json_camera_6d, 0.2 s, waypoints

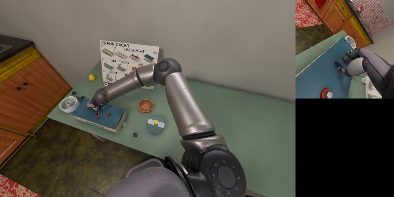R -296 73 616, -3 56 83, -95 -26 15, 6, tips 11 29 104, 18 48 105, 4 48 105, -8 36 47. Base. Head -22 55. Camera 635, 0 -57 -82
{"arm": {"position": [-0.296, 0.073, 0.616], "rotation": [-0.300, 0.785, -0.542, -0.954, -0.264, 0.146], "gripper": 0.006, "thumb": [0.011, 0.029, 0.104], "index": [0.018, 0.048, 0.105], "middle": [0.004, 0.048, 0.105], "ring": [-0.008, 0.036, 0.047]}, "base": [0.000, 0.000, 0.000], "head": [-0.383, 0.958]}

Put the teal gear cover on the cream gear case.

{"arm": {"position": [-0.296, 0.075, 0.619], "rotation": [-0.300, 0.786, -0.541, -0.954, -0.263, 0.146], "gripper": 0.000, "thumb": [0.014, 0.055, 0.092], "index": [0.017, 0.033, 0.099], "middle": [0.004, 0.036, 0.099], "ring": [-0.008, 0.035, 0.047]}, "base": [0.000, 0.000, 0.000], "head": [-0.381, 0.957]}
